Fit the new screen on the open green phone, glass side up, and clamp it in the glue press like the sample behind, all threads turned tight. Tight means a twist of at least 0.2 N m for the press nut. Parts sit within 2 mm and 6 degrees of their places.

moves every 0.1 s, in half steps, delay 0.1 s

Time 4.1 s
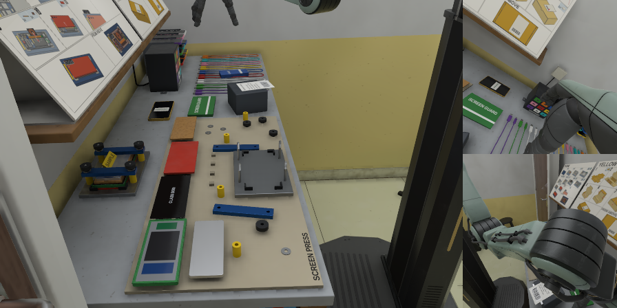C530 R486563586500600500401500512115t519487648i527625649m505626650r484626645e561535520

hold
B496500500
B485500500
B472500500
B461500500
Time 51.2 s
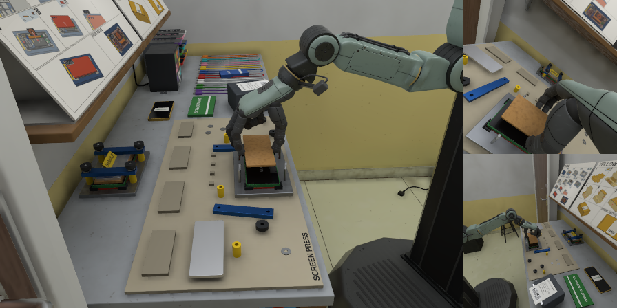C530 R515610435497600500400497499061t519514648i531594650m509595650r487551567e630568453

R504530495
R501514498
hold
hold
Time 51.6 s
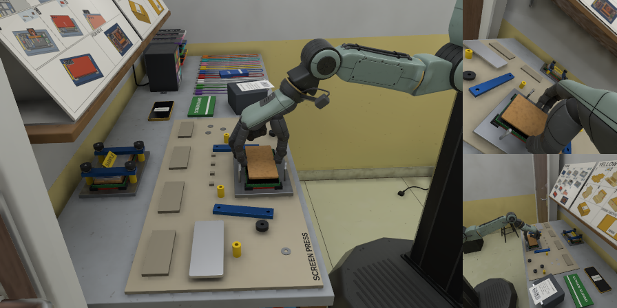C530 R515614434497600500400497499061t519514648i531594650m509595650r487551567e631568453

hold
R500502500
R500502500503502499500
R500502500
R500504500502502501500
R500504500
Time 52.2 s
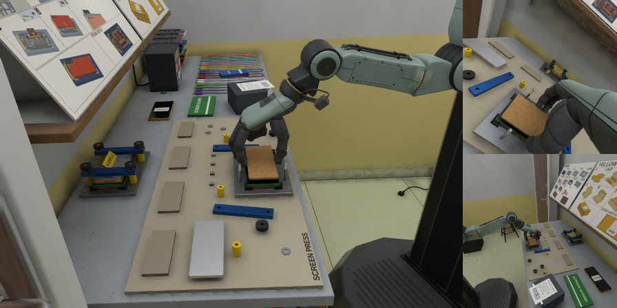C530 R515615434498600501400498500061t519514648i531594650m509595650r487551567e631568453

R500504500
hold
R500500500
hold
R500500500501500498500
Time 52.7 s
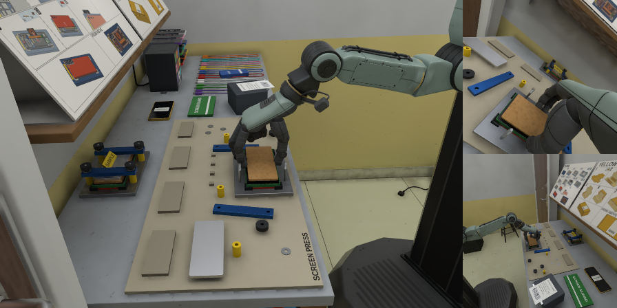C530 R515615434498600502400498500061t519514648i531594650m509595650r487551567e631568453

hold
hold
Rt501509500i499496500m500496499
Rt500503500i500499500m500498500
Rt500499500i500501500m500501500
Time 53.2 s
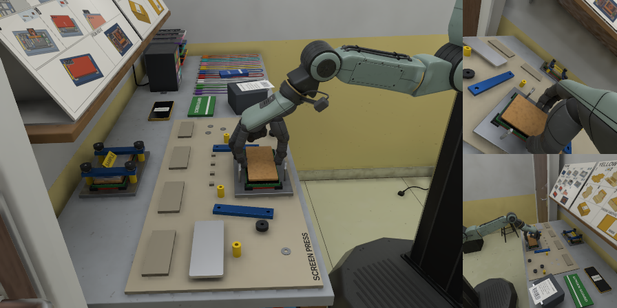C530 R515615434498600502400498500062t519514649i531594650m509595650r487551567e631568453

hold
Ri500501500m500501500
Rt500499500i500501500m500501500
Rt500497500i500503500m500503500
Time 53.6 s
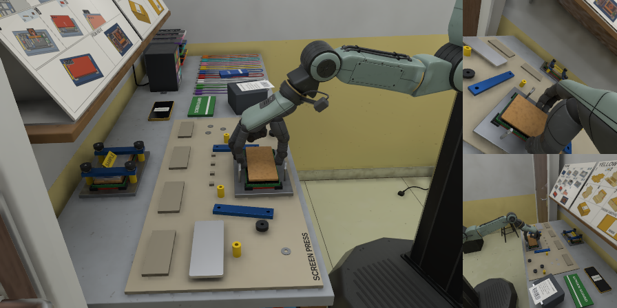C530 R515615434498600502400498500065t519512648i531596650m509596650r487551567e631568453

Rt500493500i500507500m500508500r500499504
Rt500496500i500507500r500497507
Rt500499500r500497508
Rr500499507
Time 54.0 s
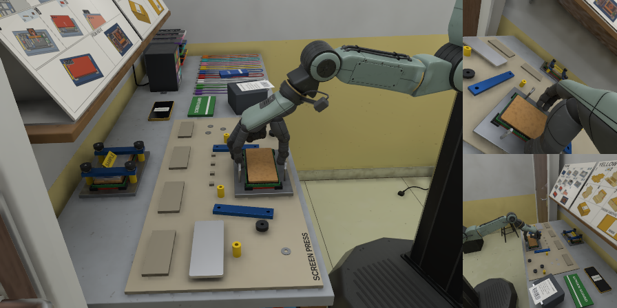C530 R515615434498600502400498500077t519507649i531603650m509604650r487548573e631568453

Rr500500506
hold
hold
R499480497t501504500i500496500m499496500r500500501
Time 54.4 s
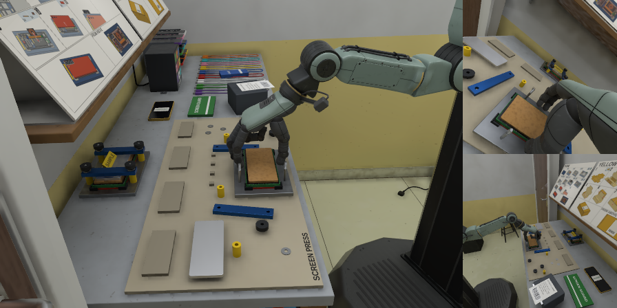C530 R515615434498600502400498500076t519508648i531603650m509604650r487548579e631568453

R498460493i500498500m499498500
R489444476t501512500i499494500m500495500r500500498
R479440454t500502500i500499500m500498500r500500501
R466458429t500506500i500496500m500496500r500500499
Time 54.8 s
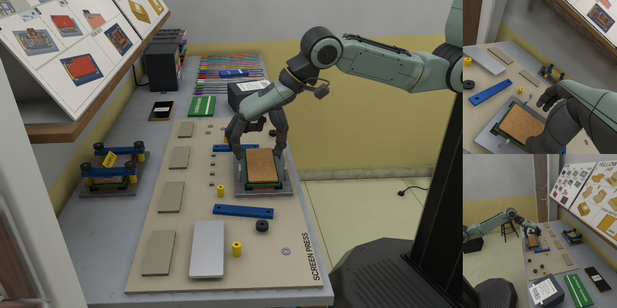C530 R513604429498600502400498500064t520516649i530599650m508600650r487548579e625568451

R458482412498500499500t500496500i500501500m500500501r500500501
R456502405t500497500m500501500
R454512404497498501500m500501500
R454516404
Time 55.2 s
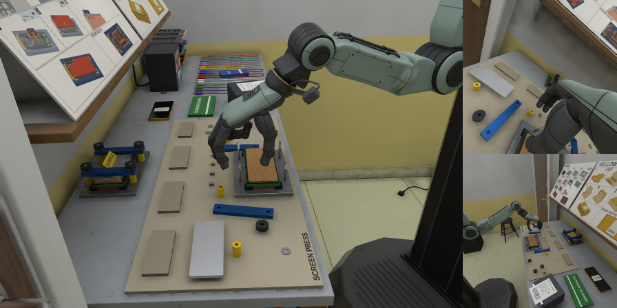C530 R503603408498600501400498500067t520513649i531599650m508600650r487548579e612566444

R456518405
R456518405
R456520407
R460520414497498501500
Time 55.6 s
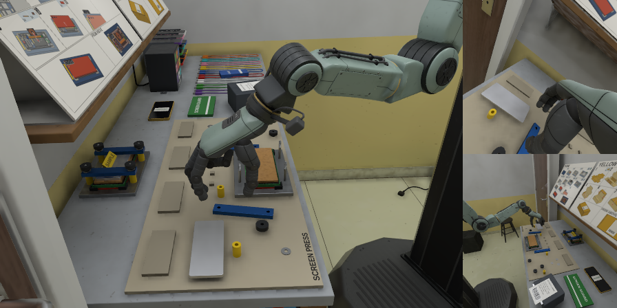C530 R493608387498600501400498500068t520513649i531599650m508600650r487548579e598561434

R466520427
R475520446
R485518468
R494510486
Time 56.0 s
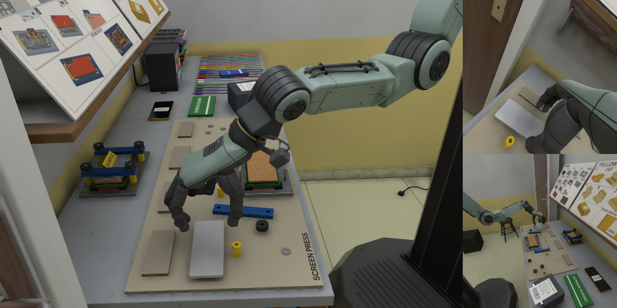C530 R487612374498600501400498499068t520513649i531599650m508600650r487548579e591556426

R499504497
hold
R499500502
R499502502
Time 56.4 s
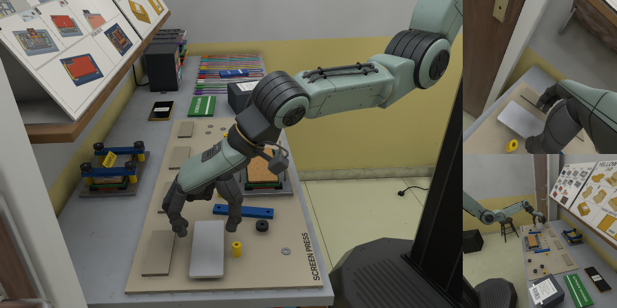C530 R487612374498600500400498499068t520513649i531599650m508600650r487548579e591555426

R499514502
R499526502
R500530500499500502500
R500530500
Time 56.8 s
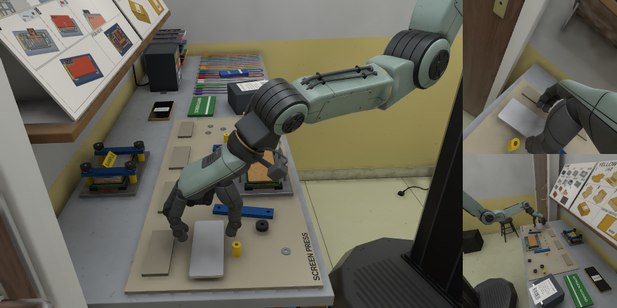C530 R487617374497600500400497499068t520513649i531599650m508600650r487548579e591555426

R502526501
R500516500
R500508500
hold
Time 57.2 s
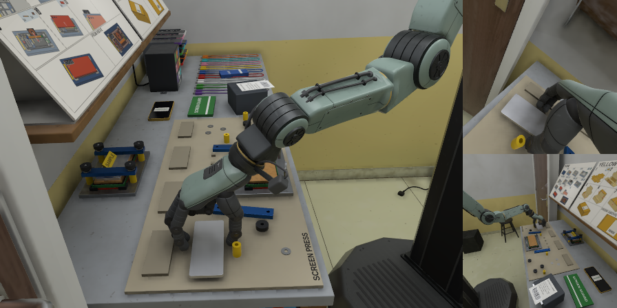C530 R487621374497600500400497499068t520513649i531599650m508600650r487548579e590555426

hold
Rt500504500i500496500m500496500
Rt500506500i500495500m500495500
Ri500495500m500495500
Rt500505500i500495500m500495500
Rt500504500i500495500m500495500
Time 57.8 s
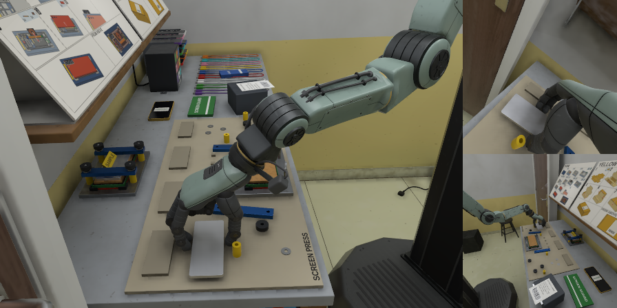C530 R487621374497600500400497499060t520516649i530595650m508595650r487548579e590555426

Rt500504500i500495500m500495500
Rt500501500i501500500m500499500
Rt500505500i500499500m500499499r500500499
Rt500509499i500498500m500497499r500500496
Rt500511499i499496500m500496499
